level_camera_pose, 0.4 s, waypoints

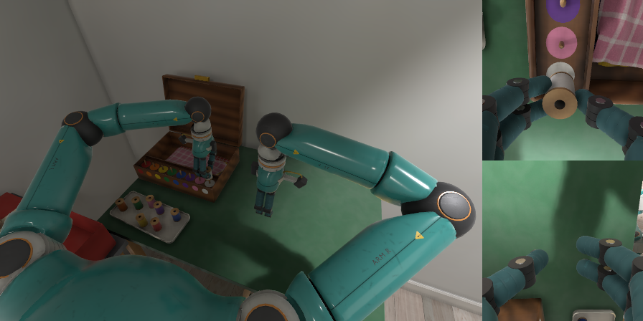R 58 517 391, 0 100 0, -38 0 -93, 24, tips 0 -21 146, 12 20 146, -12 20 147. L -128 577 581, -1 100 1, 39 -1 92, 18, tips 0 18 145, 12 -18 146, -12 -17 146. Base. Camera 1479, -2 68 74, 100 3 0
R515629348500600500462500407024t500500500i500500500m500500500 L468644395499600501539499592018t500500500i500500500m500500500 B500500500

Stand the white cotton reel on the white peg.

L468647395499600501539499592003t500488496i500510497m500509497
